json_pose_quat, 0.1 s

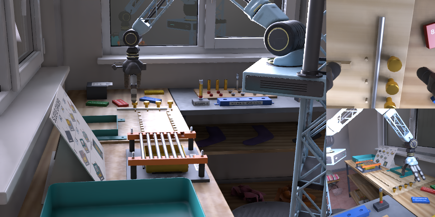R 778 -48 95, 0 0 -100, 49 -87 1, 120, tips 0 -75 177, 30 125 157, 0 69 178, -30 125 157. Base. Camera -197 1828 627, 38 -88 -28, -92 -40 0
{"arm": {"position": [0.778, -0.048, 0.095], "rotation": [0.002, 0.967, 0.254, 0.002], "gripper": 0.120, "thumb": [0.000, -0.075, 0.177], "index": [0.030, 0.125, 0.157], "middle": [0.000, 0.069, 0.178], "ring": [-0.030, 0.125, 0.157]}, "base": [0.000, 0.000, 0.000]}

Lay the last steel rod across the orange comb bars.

{"arm": {"position": [0.752, -0.062, 0.075], "rotation": [0.001, 0.967, 0.254, -0.001], "gripper": 0.105, "thumb": [0.000, -0.069, 0.176], "middle": [0.000, 0.058, 0.178], "ring": [-0.030, 0.124, 0.157]}}
